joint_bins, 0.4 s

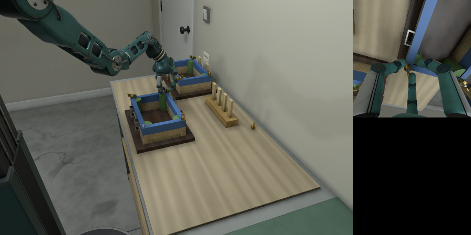R joints -47 38 57 -35 -75 -118, 492 351 132, 0 0 -100, -98 21 0, 31, tips 0 -25 153, 20 12 153, -20 12 153. Torso joints 836. Base. Camera 202 -697 709, 26 78 -56, 95 -32 -2

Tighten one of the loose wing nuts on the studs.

124 145 95 114 107 182 48 128 129 128 128 128 128 128 128 128 128 128 128 128
